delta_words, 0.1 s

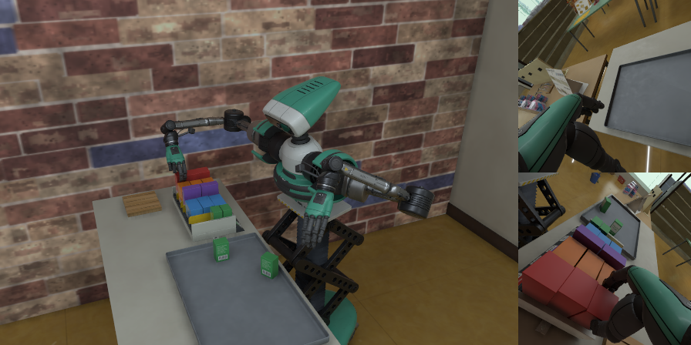R -353 948 1894, 1 100 2, 38 1 -93, 45, tips 15 16 124, 23 77 126, 7 77 125, -10 43 56, -22 42 50. L 164 828 1251, 1 100 -1, 47 0 88, 96, tips 15 12 123, 21 -106 124, 4 -106 125, -13 -107 122, -28 -104 102. Base. Camera 1914, 0 44 90, 100 0 0

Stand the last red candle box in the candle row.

R down 1 close 2t500499500i500500500r500500500l500500500 L right 0 B500500500
